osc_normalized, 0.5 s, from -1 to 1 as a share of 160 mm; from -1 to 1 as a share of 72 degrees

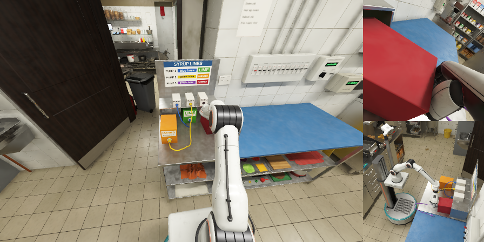R 723 -253 56, 7 1 -100, 1 -100 -1, 12, tips 18 47 177, 34 82 178, 8 79 178, -15 61 80, -31 59 73. Base. Camera 26 145 795, 76 -10 -64, -14 -99 0

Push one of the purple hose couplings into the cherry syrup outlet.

[-0.003, -0.024, -0.011, 0.207, 0.018, -0.002, 1.00, 0.000, 0.000, 0.000, 0.000, 0.000, 0.000, 0.000, 0.000, 0.000, 0.000, 0.000, 0.000, 0.000, 0.000, 0.000, 0.000, 0.000, 0.000]
